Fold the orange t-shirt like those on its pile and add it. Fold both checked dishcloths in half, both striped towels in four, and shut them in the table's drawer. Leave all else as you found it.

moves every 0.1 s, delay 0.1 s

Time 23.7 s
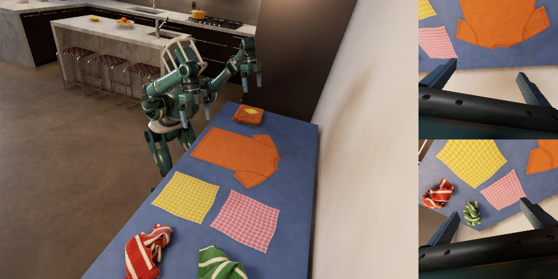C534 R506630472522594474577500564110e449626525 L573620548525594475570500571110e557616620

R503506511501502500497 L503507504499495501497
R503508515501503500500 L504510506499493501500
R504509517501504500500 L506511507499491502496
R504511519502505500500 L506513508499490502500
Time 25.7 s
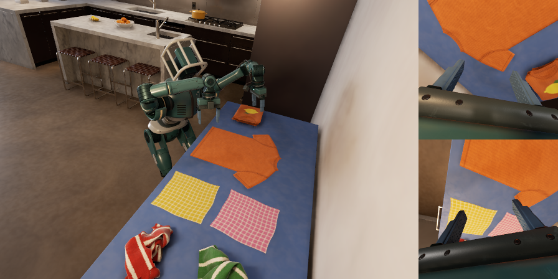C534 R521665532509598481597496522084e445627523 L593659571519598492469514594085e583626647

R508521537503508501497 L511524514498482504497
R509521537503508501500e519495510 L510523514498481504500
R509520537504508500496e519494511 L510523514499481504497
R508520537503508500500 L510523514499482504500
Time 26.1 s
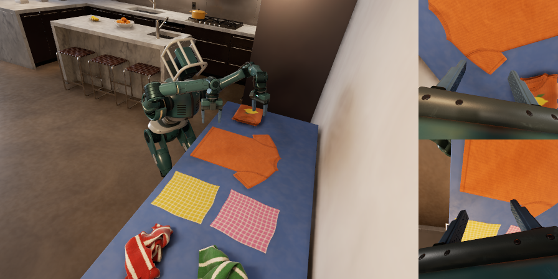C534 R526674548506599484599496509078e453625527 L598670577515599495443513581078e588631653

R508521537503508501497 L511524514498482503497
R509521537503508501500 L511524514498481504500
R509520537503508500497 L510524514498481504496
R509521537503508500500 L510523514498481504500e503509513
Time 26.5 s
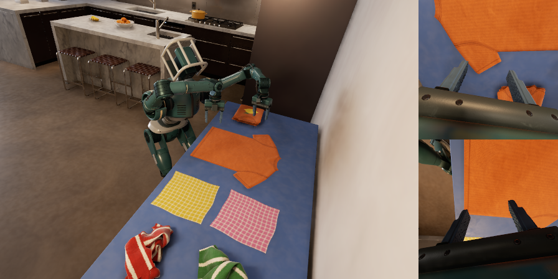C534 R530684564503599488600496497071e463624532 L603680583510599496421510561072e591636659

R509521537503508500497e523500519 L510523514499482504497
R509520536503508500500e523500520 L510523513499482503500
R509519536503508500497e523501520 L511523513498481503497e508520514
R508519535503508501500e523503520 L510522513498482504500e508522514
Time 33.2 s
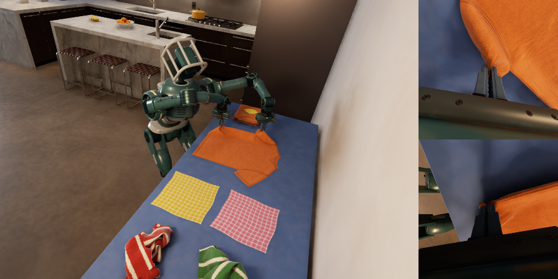C534 R545714604506599514592500462003e492638545 L613706588507599511402509483004e598650658

R494491487505500498500 L491485474503500496500e493485470
R494493486505500498500 L490488473504500496500
R494494485506500498500 L489491471504499497500
R494496485506500498500 L490494469503499497500
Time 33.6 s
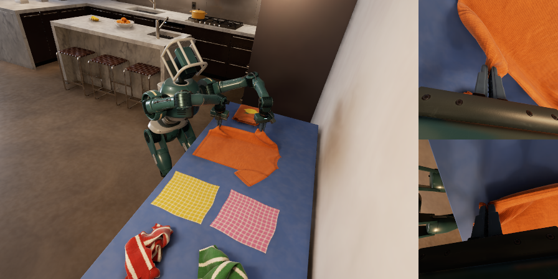C534 R543710599509597522592500462003e486638536 L608700577512598516403515483004e594644645

R493497485505500498500 L489496469503500497500
R493498484505500498500 L489498469503500497500
R493500484505500499500 L489500469504500496500
R493502485505500499500 L489504470504500496500
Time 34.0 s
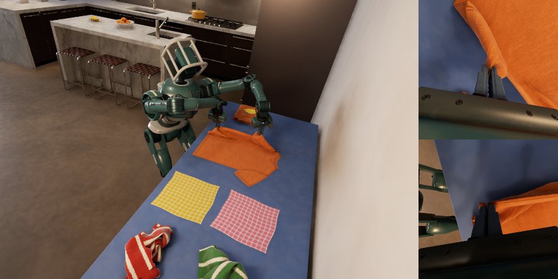C534 R539709592513594530592500462003e478641527 L603699563517596521404520483004e589643628

R494503486505500498500 L490505473503500497500
R496502491 L494504483
L498501494500500499500
hold
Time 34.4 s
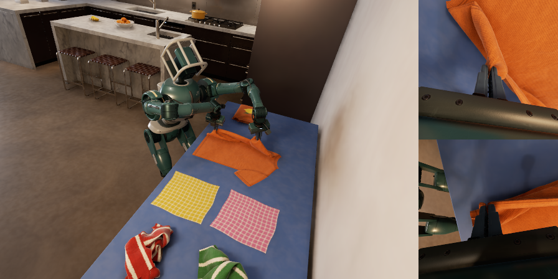C534 R537710587515592536592500462003e471646521 L599700554520595525404524484004e582645615

hold
hold
hold
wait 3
R500500502503500499500 L501499502502500499500
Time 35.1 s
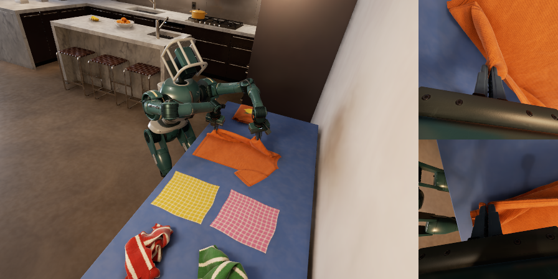C534 R537710587514592535592500462003e471645521 L599700554520595524404525484004e582645615

R501499503505500498500 L502497504504499499500
R501498504508500497500 L502495505505499498500
R501497505510500496500 L503494506506500497500
R500497505511500496500 L503494507507500496500
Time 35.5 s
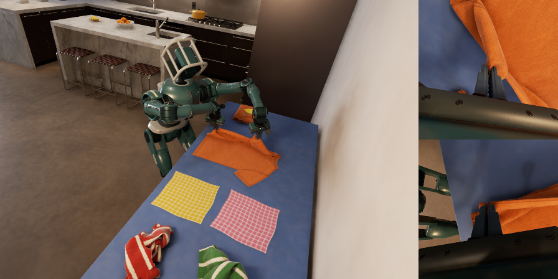C534 R538709588517589542592500462003e470648518 L599699555522593529405527484004e581645614

R500497506512500496500 L504494507507499496500
R501497507513500495500 L504493508507499497500
R501497506512500495500 L503492508507499497500
R500497506512500496500 L504492508507499496500
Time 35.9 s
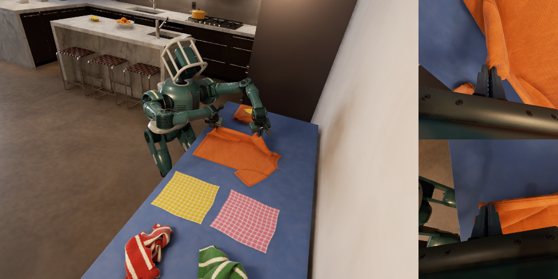C534 R538708591524579557592500462003e465657514 L601696559526588539407534487004e579644612

R500496506512500496500 L504493507508499496500
R501496505512500496500e491519493 L503493507507499497500
R501497505510500496500 L503493507506500497500
R500498504508500497500 L502494505505500497500
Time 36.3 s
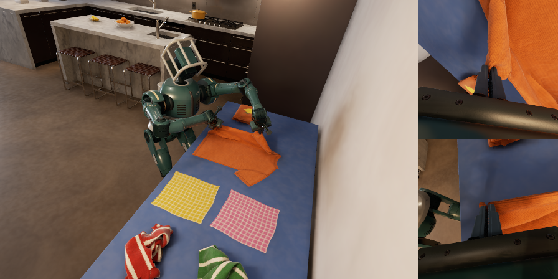C534 R538706594529565570592501462003e461666510 L603693562530582548409540489004e577644610

R500498503506500497500 L501496503504500498500
L501499502
R500500501501500500500
hold
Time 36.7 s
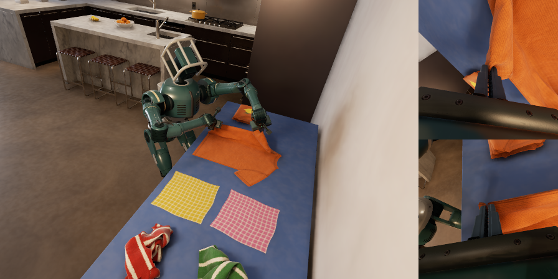C534 R539705595532557575592500461003e459671509 L603691563533578553410543492004e576643609

hold
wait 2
R499500500
R499500501
hold
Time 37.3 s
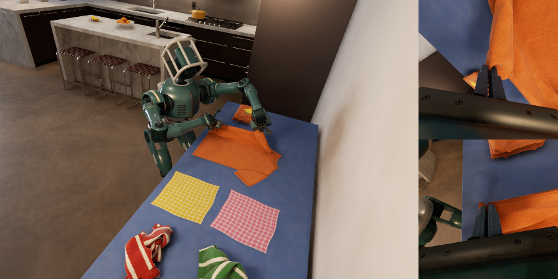C534 R538706595531557576592500461003e459671509 L604691564533578553410543491004e576643609

R500500500500499500500
hold
hold
R498500498501500500500 L498501495500500499500
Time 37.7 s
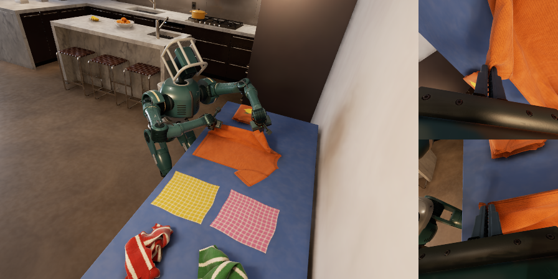C534 R538706595531557576593500462003e460671509 L604691564533578553410543491004e576643609

R497500494502500499500 L496502490499500498500
R495500491503500499500 L494503486499500496500
R494501490504500499500 L493505483499500495500
R494502488504500498500 L492508480498500495500
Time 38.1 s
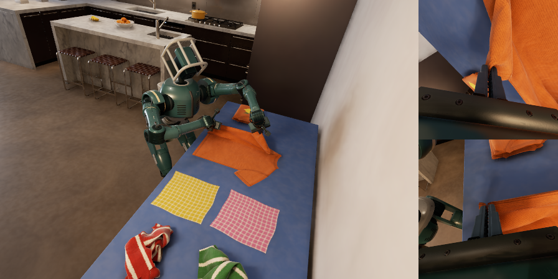C534 R537705592532554578592501462003e456674508 L601692559535578552412546491004e574644606

R494503487505500498500 L492510479498500495500
R493503487505500498500 L492511480498500494500
R494503487505500498500 L492513481498500494500
R494505488504500499500 L493514482499500494500
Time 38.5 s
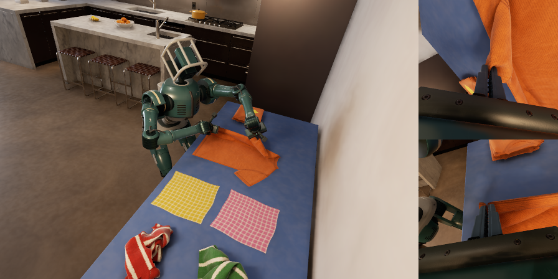C534 R534706587534547581592500462003e449681507 L597697550541576550416553489004e568649598

R494507488503500499500 L493516483499500494500
R494509488503499499500 L494519484499500494500
R494511489503499499500 L495520486500500494500
R496512492 L496522488500500495500
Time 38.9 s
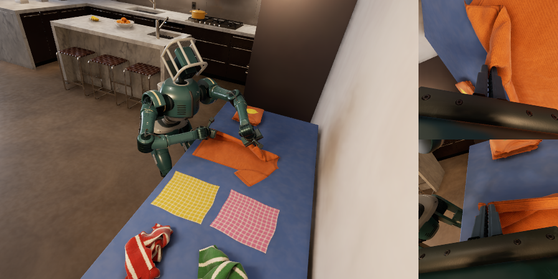C534 R531710581534542584593500462003e443687507 L594705543547573549421559488004e562656592

R497513493501500500500 L496522490
R498513496 L497520493499500499500
R498512497 L498518495500500499500
R499510498 L500515497
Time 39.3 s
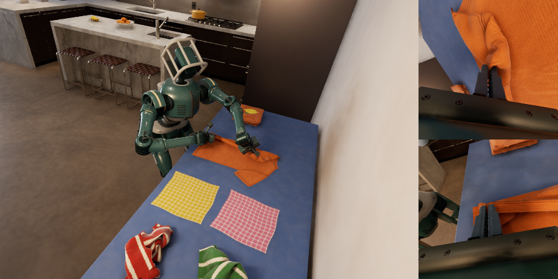C534 R530715579534541585593501462003e439691507 L592714539550572549423562487004e557664587

R500508499 L500512497
L500506499
L500502500
hold
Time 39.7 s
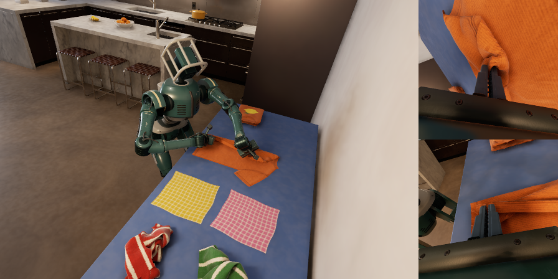C534 R530718578534541585593500462003e439693507 L592718539550571549423563487004e555668585

hold
R500497501 L501494501
R501493503 L502488503500500501500
R502489505499500500500 L503483506500500503500
R502487506 L503481508500500503500
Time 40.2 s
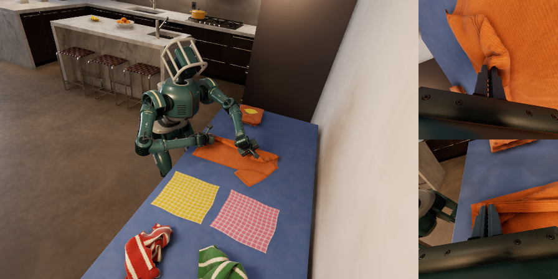C534 R530717579535541584592500462003e439692507 L593716539550572549423562487004e556666586

R503485507499500500500e506487498 L505478510500500503500
R504485509 L506477513500501504500
R505488511499500501500 L506477516500501504500
R505491512498500501500 L507479517500500504500
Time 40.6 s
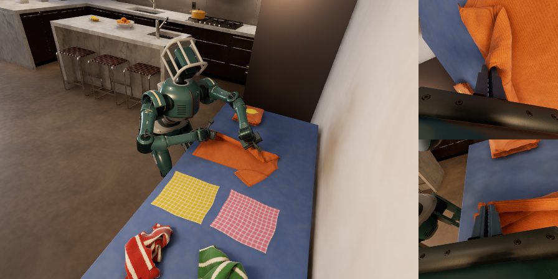C534 R532710582535542584592500462003e442687507 L595706544546574548419558488004e562657591

R505493514498499501500 L508482518500500505500
R506495515497500501500 L509485521501500505500
R507496517497500501500 L510486524501500504500
R507497519497500501500 L510487526500500505500
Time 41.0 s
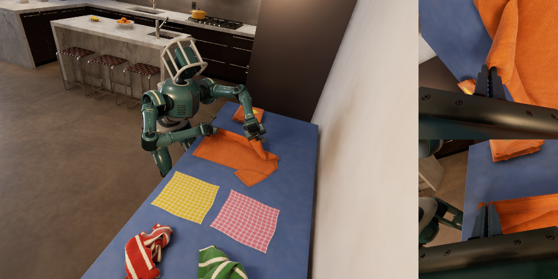C534 R534707588534546582592500462003e449683507 L598698552541577549415552489004e570649600

R507499518497500501500 L511490527500500505500
R506500517497500501500 L511493528500500504500
R506502517498500501500 L511497527500500503500
R505504517498500501500 L511502525501500502500
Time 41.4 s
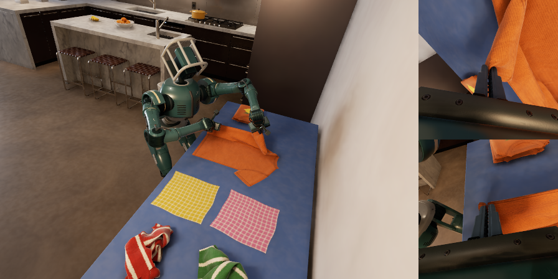C534 R538707596533550580592501462003e457678508 L603694564536580549412546489004e578643611

R505508515497500501500 L510508524501500501500
R505510514 L509511522
R504509512498500501500 L508513519
R502509510498500501500 L507514516
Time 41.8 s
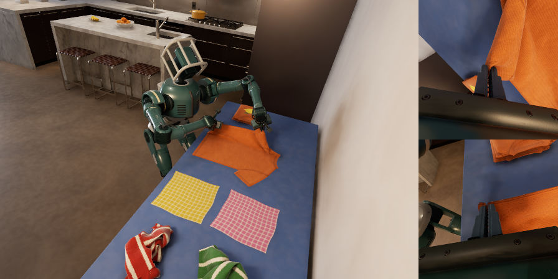C534 R540710603532553578592500462003e464675511 L608696574535580549411545490004e585642621

R502508508 L506513513
R501506506499500500500e506495503 L504510509
R500503503 L502505504
R500501501 L501501501
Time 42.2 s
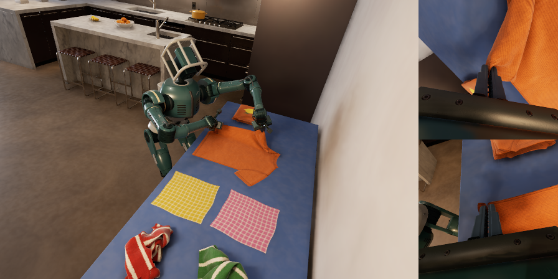C534 R541713606532555577592500462003e468673513 L611702580534580549411545490004e588644626

L500500500
hold
hold
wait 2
R498499497501499500500 L498499494
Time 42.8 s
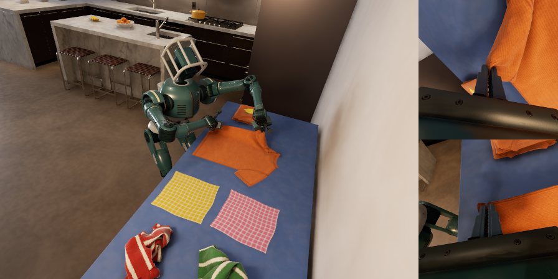C534 R541714606532556577592500462003e469673513 L611702580534580549411545490004e589644627

R497498494502499499500 L496499488501500499500
R496497490504500499500 L494499483501500498500
R494496488505500499500 L492499479501500498500
R493496486505500498500 L491499475502500497500
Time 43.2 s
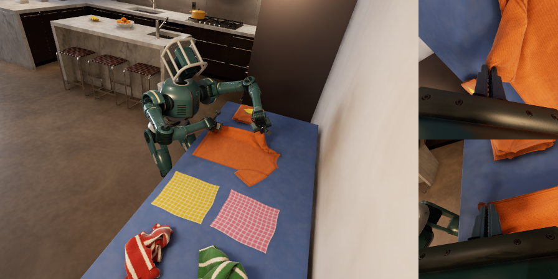C534 R540712603532552579592500462003e465676511 L609702575536579550412546490004e586644622

R493497484506500498500 L490499472502500497500
R493499483506500498500 L489501472501500496500
R493500483505500498500 L489504471499500495500
R492502484504500498500 L489507471499500495500
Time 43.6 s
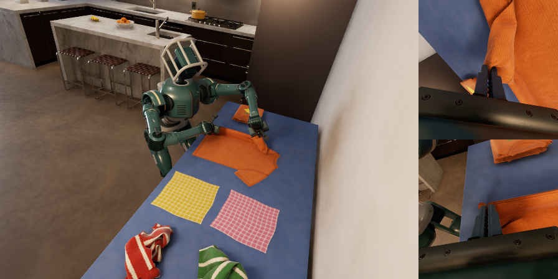C534 R537711596534544583592500462003e456684509 L604702563539576552414551490004e579647610

R492503483503500499500 L489510472499500495500
R492505483503499499500 L490513473499500494500
R493506484503499499500 L490514474498500494500
R493508484 L490515475498500495500
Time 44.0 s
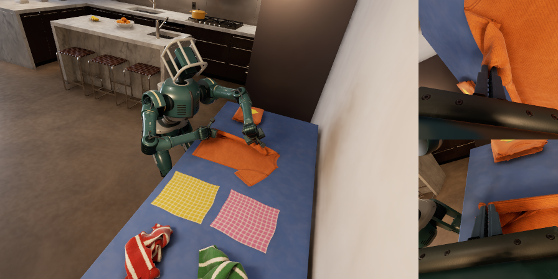C534 R533713589535539585593500462003e447690508 L598707551545574551419557489004e570654598

R492508485501500500500 L491516477499500496500
R493508487 L492517480499501497500
R495508489 L493517483499501497500
R496507492 L495513487499500497500
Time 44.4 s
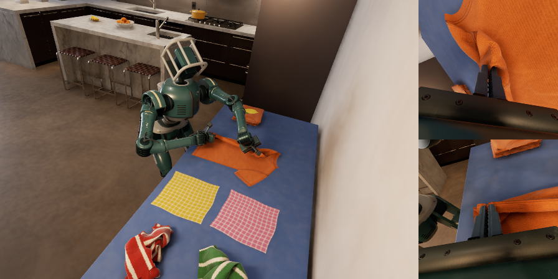C534 R530716582535537586592500462003e440694508 L594714541548572549422561488004e560663589

R497505494 L497510491499500498500
R498503497 L499505495
R499501499 L500502498
hold
